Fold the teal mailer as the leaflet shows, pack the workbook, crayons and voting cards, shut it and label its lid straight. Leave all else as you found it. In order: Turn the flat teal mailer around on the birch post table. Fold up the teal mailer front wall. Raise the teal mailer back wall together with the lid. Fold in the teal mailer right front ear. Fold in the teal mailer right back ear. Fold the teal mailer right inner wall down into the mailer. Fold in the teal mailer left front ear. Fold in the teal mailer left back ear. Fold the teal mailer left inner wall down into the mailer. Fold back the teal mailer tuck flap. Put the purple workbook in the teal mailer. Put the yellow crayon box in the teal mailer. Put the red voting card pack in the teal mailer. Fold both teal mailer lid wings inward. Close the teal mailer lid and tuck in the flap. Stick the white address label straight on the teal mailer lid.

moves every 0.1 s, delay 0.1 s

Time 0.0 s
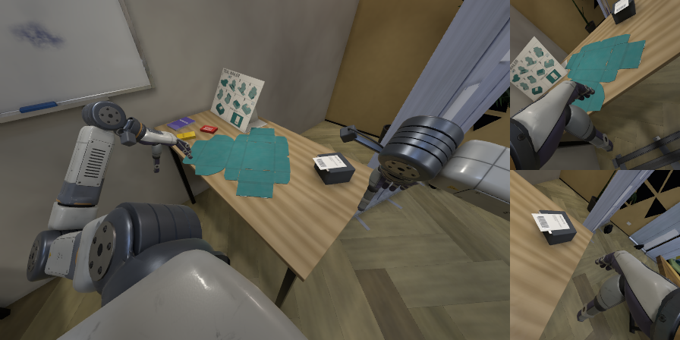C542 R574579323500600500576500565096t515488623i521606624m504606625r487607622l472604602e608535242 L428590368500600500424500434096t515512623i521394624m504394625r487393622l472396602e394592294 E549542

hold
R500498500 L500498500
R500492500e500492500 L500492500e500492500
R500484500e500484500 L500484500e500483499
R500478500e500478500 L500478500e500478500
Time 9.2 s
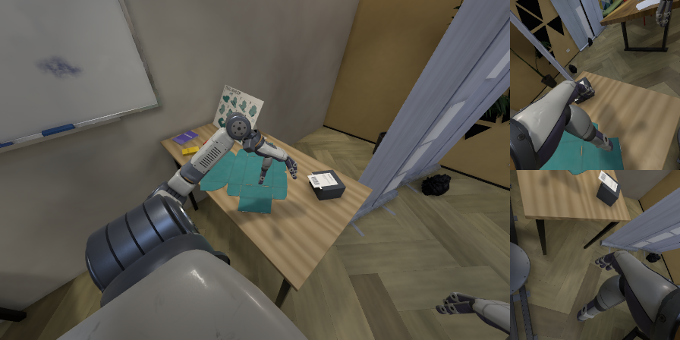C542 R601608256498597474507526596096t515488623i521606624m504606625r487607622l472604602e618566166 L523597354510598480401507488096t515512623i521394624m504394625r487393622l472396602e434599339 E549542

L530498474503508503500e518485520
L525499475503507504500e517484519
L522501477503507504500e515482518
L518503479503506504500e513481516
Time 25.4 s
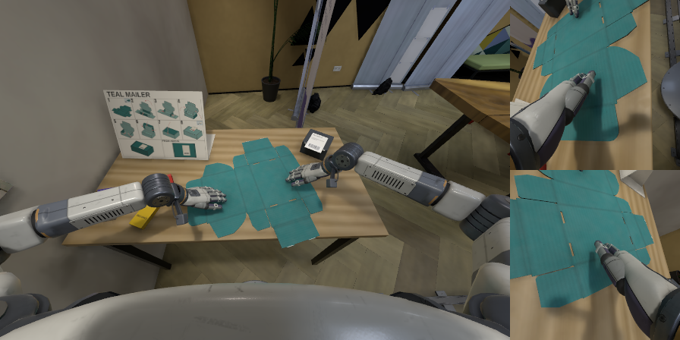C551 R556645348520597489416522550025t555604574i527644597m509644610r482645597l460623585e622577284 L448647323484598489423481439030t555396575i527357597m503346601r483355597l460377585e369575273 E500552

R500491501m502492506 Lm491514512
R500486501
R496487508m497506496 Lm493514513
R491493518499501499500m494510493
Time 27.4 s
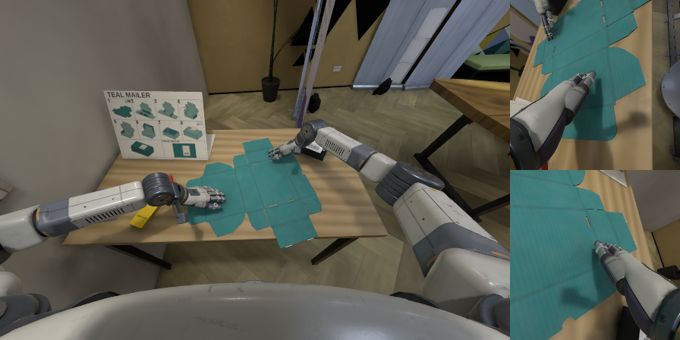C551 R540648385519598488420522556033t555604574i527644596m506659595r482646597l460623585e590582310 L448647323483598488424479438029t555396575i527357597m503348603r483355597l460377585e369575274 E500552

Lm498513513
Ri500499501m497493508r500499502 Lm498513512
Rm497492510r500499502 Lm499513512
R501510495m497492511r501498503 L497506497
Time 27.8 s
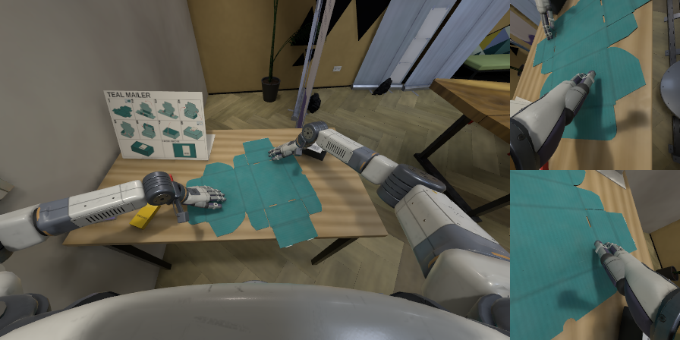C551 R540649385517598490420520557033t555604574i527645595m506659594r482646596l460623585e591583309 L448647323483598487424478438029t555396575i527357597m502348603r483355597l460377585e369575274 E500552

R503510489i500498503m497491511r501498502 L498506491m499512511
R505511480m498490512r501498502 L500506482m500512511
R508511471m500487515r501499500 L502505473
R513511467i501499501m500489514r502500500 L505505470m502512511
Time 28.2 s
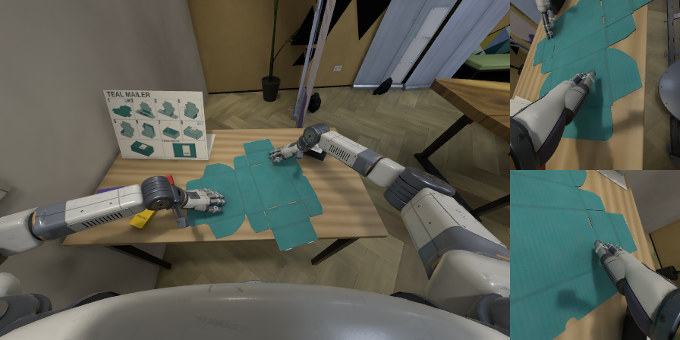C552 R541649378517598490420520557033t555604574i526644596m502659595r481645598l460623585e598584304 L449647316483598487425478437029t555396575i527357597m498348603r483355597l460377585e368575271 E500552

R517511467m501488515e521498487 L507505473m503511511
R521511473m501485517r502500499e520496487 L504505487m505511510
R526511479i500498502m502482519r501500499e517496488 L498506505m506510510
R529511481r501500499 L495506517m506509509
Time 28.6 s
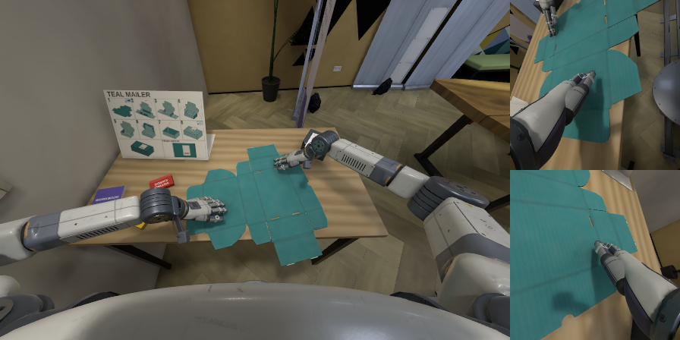C551 R546648369517598490420520557033t555604574i527644596m503658596r483645598l460623585e606583299 L451646311483598487425478437029t555396575i527357597m500349604r483355597l460377585e368575269 E500552

R531512481i500498502m502482518r500500498 L494506522m505509509
R529512480m502482518r500502496 L495506524m502508508
R528512479i500499501r499502495 L496506526
R526512478m503481518r499503494 L498506526m495506506
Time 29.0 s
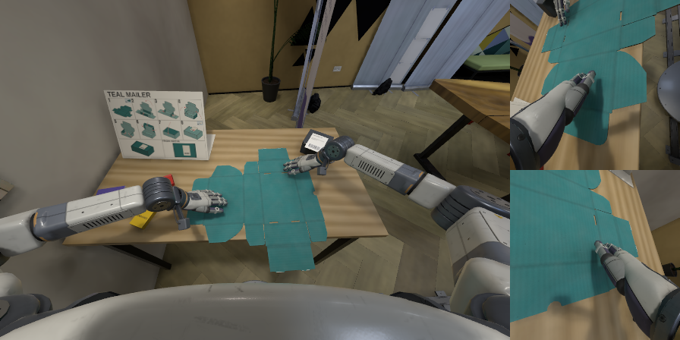C551 R557648363517598491420519557031t555604574i527642598m502657598r484644599l460623585e614581292 L450646320483598487424479438028t555396575i527357597m512350605r483355597l460377585e369576272 E500552

R524512476m504480519r499504492 L499506526m493506506
R521512477i499500500m505480519r499500500 L500506522m491505505
R516512481m506480519r500498504 L500506518m490504504
R511512486m507479519r500496506 L500507512m490504504
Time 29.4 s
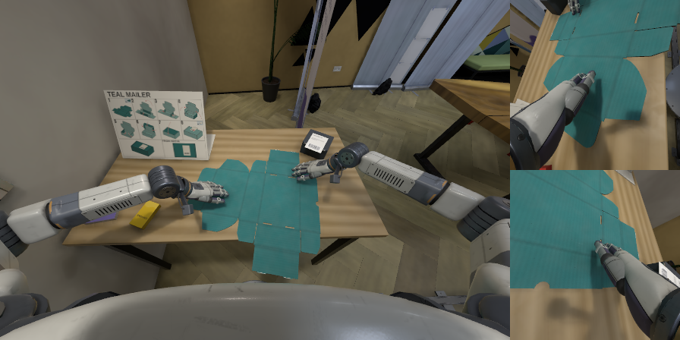C551 R565648355517598491421519558031t555604574i527643598m501656598r482646595l460623585e623578282 L450646329483598487424479438028t555396575i527357597m511350605r483355597l460377585e372578278 E500552

Ri500501499m507479520r500499502 Lm490504504
Rm508479520 L498506503m492504504
R504513495493499495500m508478520 Lm492504504
Rm509477521 Lm491503504
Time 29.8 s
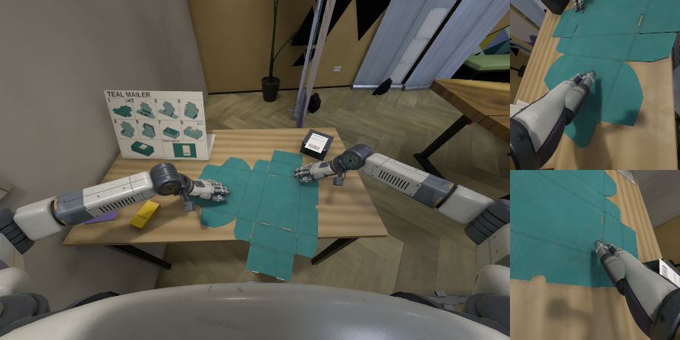C551 R566648354517598491421519558031t555604574i526643597m502656598r482645597l460623585e624578281 L451646330483598487424479439028t555396575i527357597m508349604r483355597l460377585e373578279 E500552

R503512494m508476521 Lm490503504
R505512491 L499506506m490502502e505500509
R509513485m508475522 L501506511m490503502
R514513478 L504505517m492503502
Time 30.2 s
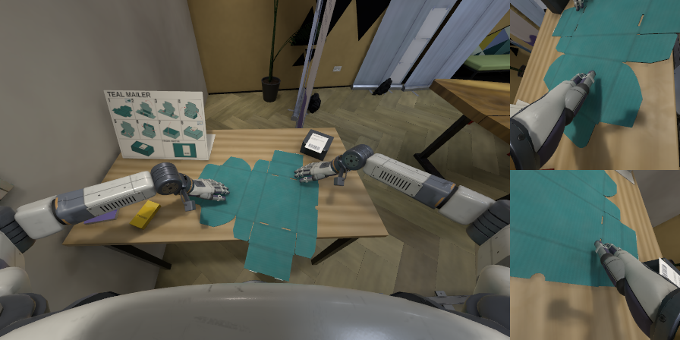C551 R567648352516598490421519558031t555604574i526643597m505655600r482645597l460623585e625577280 L451647332483598487424478438030t555396575i527357597m501347602r483355597l460377585e374578280 E500552

R518513472m506475522 L507505522m496503503
R519513468m506474522 L509505526m497503503
R517513466 L512504526
R515513465 L514504525m498504505
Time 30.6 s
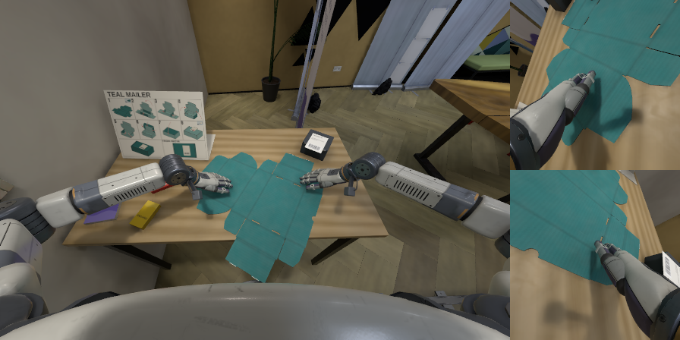C551 R572648343516598491421519558031t555604574i526643597m505655600r482645597l460623585e629574273 L454647340482597486425478438030t555396575i527357597m499346601r483355597l460377585e378580285 E500552

R513513464m505473522 L515504524
R510513463 L516505523m499504505
R508513463m506472523 L518505523m500503504
R506513463 L519504522m501505505
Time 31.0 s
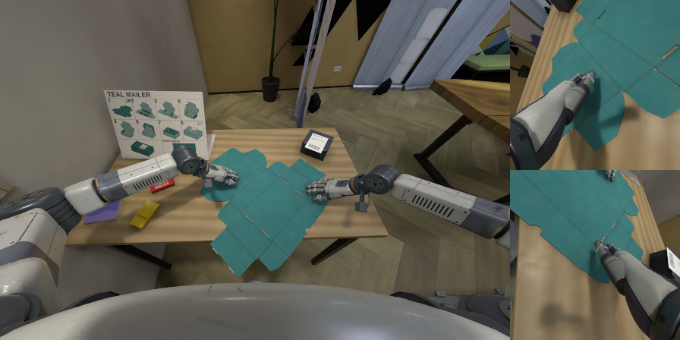C551 R576648329516598491421518559030t555604574i527643597m503654601r482645597l460623585e635567262 L462647351482597486425478438030t555396575i527357597m499345601r483355597l460377585e387583295 E500552

R504513463m508472522 L520504520
R502513463 L521505518m502505506
R499513463m510472522 L522505517m502504504
R496513463 L523505516m503504505
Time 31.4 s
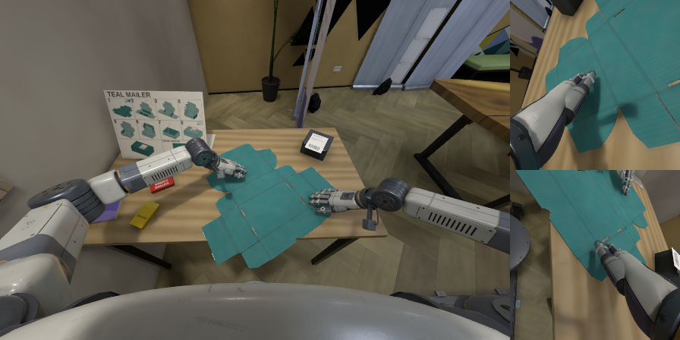C551 R576648319516598492421518559030t555604574i527643597m501654601r482645597l460623585e638563256 L469647358482597486425478438030t555396575i527357597m501346601r483355597l460377585e394584300 E500552

R494513464 L524505515m503503504e527500519
R491513465m512472521 L524505513m503503504e527499518
R489513466 L525505512m503504504e528500517
R486513468m513473521 L525505510m503506506
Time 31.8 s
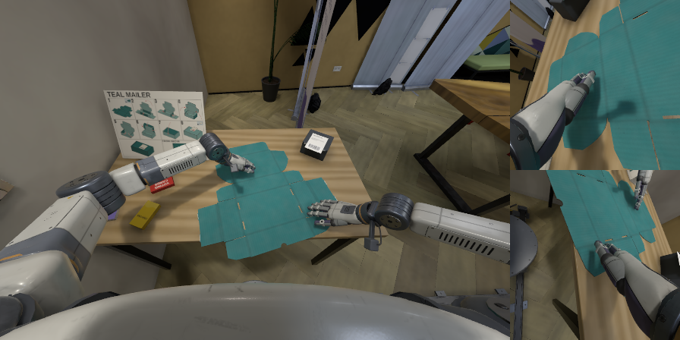C551 R571648307515598492421517559029t555604574i527643597m500652603r482645597l460623585e639559251 L479647364482597486425477437030t555396575i527357597m503346602r483355597l460377585e403585306 E500552

R484513470m514473520 L524505509m503505504
R480513475 L520506510m502504503
R477513484m515474520 L512506512
R475514495m515474519e488534528 L498506516m501504505
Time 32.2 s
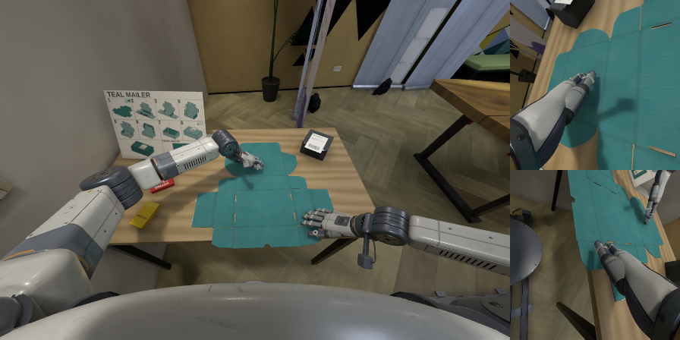C551 R563648299515599492421517559028t555604574i527643597m499650604r482645597l460623585e639560250 L488647368482597486425478437029t555396575i527357597m505348602r483355597l460377585e412585311 E500552

R474514507m516474519 L483505520m500504504
R474514514m515475518 L473505522m498504505
R474515516 L469505522m497504505
R477515513m508478516 L471505519m497503504
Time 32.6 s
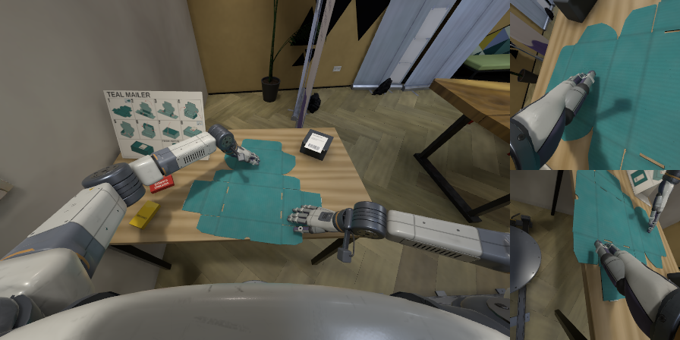C551 R551648304514599492420515558027t555604574i527643597m513648606r482645597l460623585e635570259 L482647376482597486425477438030t555396575i527357597m510346600r483355597l460377585e414584313 E500552

R483515509m504481514 L477505515m496505506
R490516505m502482514 L484505510m494505507
Rm500483514 Lm493505507
R501516498m498484513 Lm492506508
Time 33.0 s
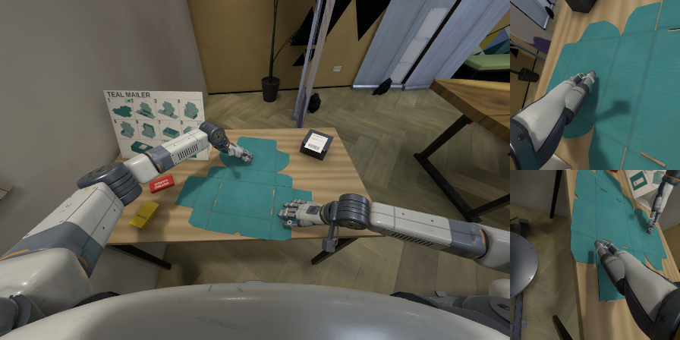C551 R543647308513599492420515558027t555604574i528643597m516647608r482645597l460623585e630578266 L474647380482597486424477439031t555396575i527357597m512345599r483355597l460377585e412583312 E500552

Rm497485512 Lm491507508
Rm496486512 Lm488507508
R503514501m496488511 L494507504m490507507
R505510505m495488510 L490511505m490507507
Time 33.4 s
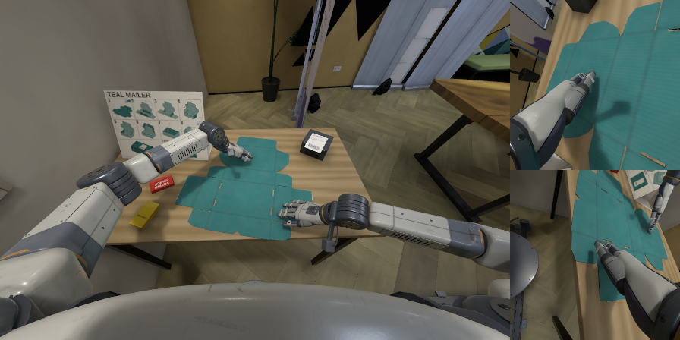C551 R543647308513599492420515557027t555604574i527644597m514648608r482645597l460623585e630578266 L474647380482597486424477439031t555396575i527357597m506345600r483355597l460377585e412583312 E500552

R507509511m494489510 L484512505m491508507
R509510517m492490509 L478510505m490509509
R509511517m490490509 L479509505
R509510513m489490510 L483508503m494511512
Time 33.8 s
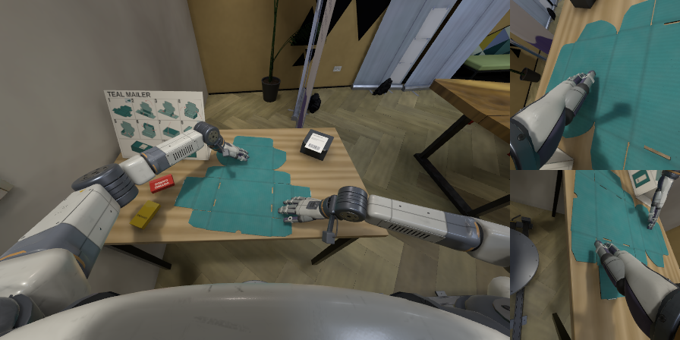C551 R545647313515598490419518556028t555604574i528644596m515650605r482645597l460623585e630578268 L469648382483598487424478439032t555396575i527357597m501343597r483355597l460377585e409584311 E500552

R508510508m488490510 L488507501m496512513
R507510505m487490510 L493507501m497513514
Rm487490510 Lm497511512
Rm485490510 Lm498512513
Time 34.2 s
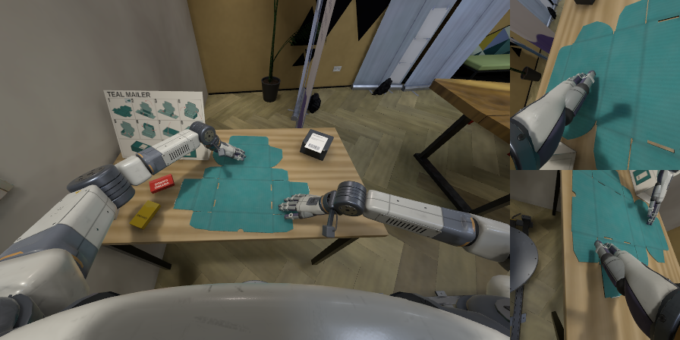C551 R546647314516598489419519555030t555604574i527644596m514653602r482645597l460623585e629578269 L466648382483598487424478438032t555396575i527357597m500343597r483355597l460377585e408584310 E500552

Rm484489511 Lm499512513
R502506501m484488511 L496510500m499513514
R497502498m485487512 L496513499m500513514
R495499497m485487511 L496516498m501514515
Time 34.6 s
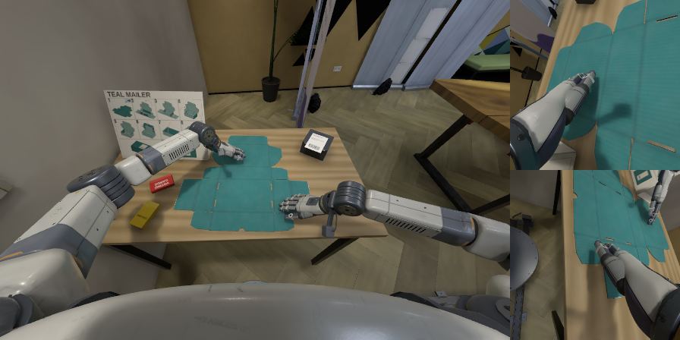C551 R546647314517598489419520555030t555604574i527644596m506653602r482645597l460623585e629578270 L466648382483598487425479438031t555396575i527357597m499344598r483355597l460377585e408584310 E500552

R495498498 L495519497m501514516
R497497499m492490508 L495519497m502515516
R498495499m497494506 Lm503516518r500501501
R499490500m500496504 Li499501501m503517518
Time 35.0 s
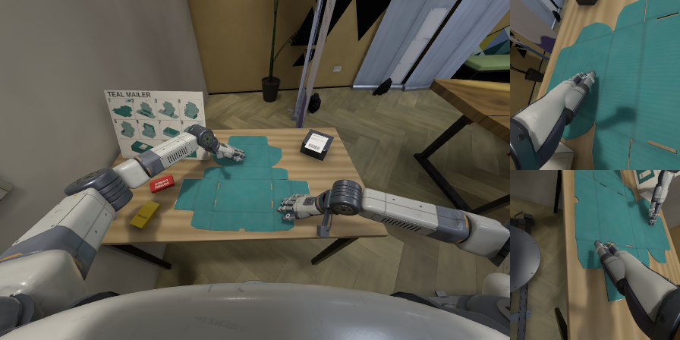C551 R544644313520597487420524556026t555604574i527644596m493645609r482645597l460623585e628579272 L466649382485598490424482437033t555396575i527356596m500342596r483354596l460377585e407585309 E500552

R500485502m503497503 Lm504518519
R502486510499499499500m506506495 Lm504519519r499501501
R505492522499497498500m508509492 Lm505519519r499501501
R508497535498496497500m508510491 Li499501501m505520520
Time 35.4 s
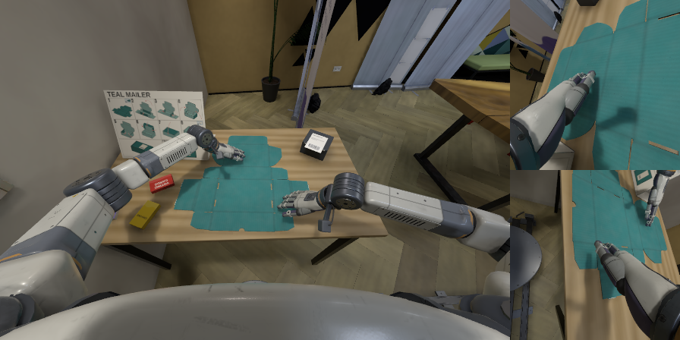C551 R544639314522597486420526555026t555604574i527644596m498645610r482645597l460623585e627578274 L465649383486599491425483437032t555396575i527357596m501343597r483355597l460377585e406585308 E500552

R511497545497494496500m505506494 Lm506522521
R512496551497493495500 Lm506523521
R512496552498493495500 Li499501501m506524522
R512497552498493495500 Li500501502m505525522
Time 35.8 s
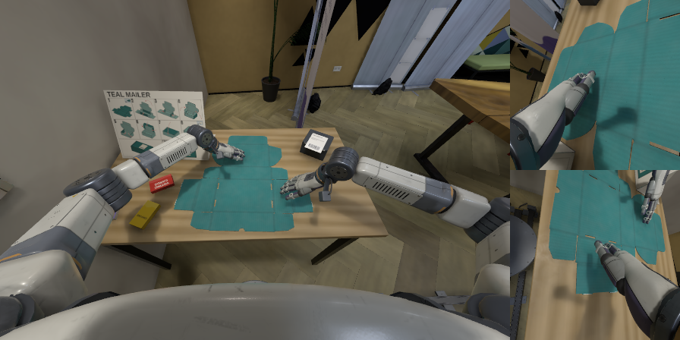C551 R549637333529594485418533546030t555604574i527644596m504653602r482645597l460623585e623577282 L465649383486599491425483436031t555396575i526357597m503344598r482355598l460377585e406585308 E500552

R512497552498493495500e481495528 Li500499500m505525522
R511497551498493496500 Lm505526522
R511496551499493496500 Lm505526522
R511496551499493495500 Li501499498m505526522
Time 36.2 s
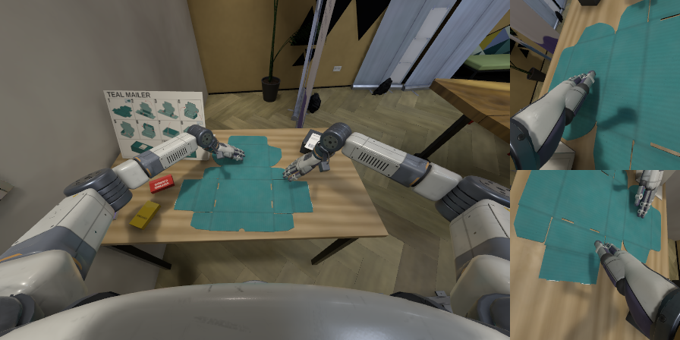C551 R554635354536592485416539536030t555604574i527644596m504653602r482645597l460623585e615576294 L466649383486599491425484436031t555396575i526356597m504345599r482356598l460377585e406585308 E500552

R511496552498493495500 Lm505526522
R511497552498493495500
R511497552499493495500 Li500499498m505527523
R509500548499494495500
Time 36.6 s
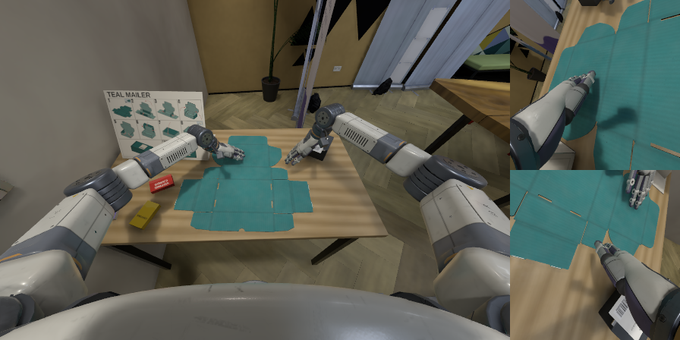C551 R560632378545588487415547525030t555604574i527644597m504653602r482645597l460623585e597573310 L466649383486599491425484436030t555396575i527358598m504345599r482356598l460377585e406585308 E500552

R507504544499494496500 Lm505528523
R506509537499495496500 Lm505529524
R502517523500497497500
R498522510 Li500498497
